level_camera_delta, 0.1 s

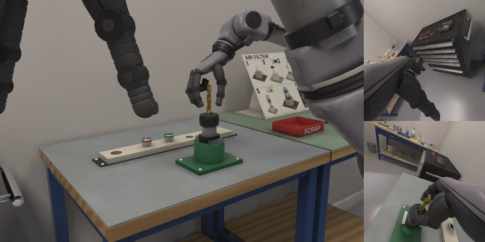R 67 158 865, 4 97 -23, -94 -4 -34, 38, tips 15 19 125, 23 73 126, 5 72 125, -11 40 63, -27 37 57. L -85 39 230, 0 100 0, 99 0 -11, 96, tips 15 12 123, 26 -105 124, 5 -106 125, -16 -106 122, -40 -102 103. Base. Camera 330, -1 23 97, 100 2 0

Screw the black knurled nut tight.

R499504499490470492519t500489500i501510500m500511500r500500503l500500501 L500500499 B500500500
